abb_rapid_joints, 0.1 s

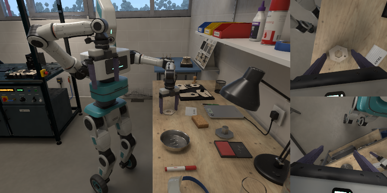R joints -14 137 37 100 -43 95 -147, 378 -294 306, 0 0 -100, 0 100 0, 128. L joints 80 28 -82 89 81 -93 31, 494 122 6, 0 1 -100, 49 87 1, 105. Torso joints 389. Base. Camera 1037 -814 592, -57 71 -41, 79 62 -2
T_ROB_R: MoveAbsJ [-14.0,136.7,37.1,99.5,-42.9,95.2,-146.9], vmax, fine, tool0;
T_ROB_R: g_MoveTo 128.0;
T_ROB_L: MoveAbsJ [79.8,28.0,-82.4,89.2,80.8,-93.3,31.1], vmax, fine, tool0;
T_ROB_L: g_MoveTo 105.0;
Set_torso [388.9];
Set_base [0.0,0.0,0.0];

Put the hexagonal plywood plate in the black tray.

T_ROB_L: MoveAbsJ [79.4,28.1,-82.6,89.2,80.4,-92.8,31.1], vmax, fine, tool0;
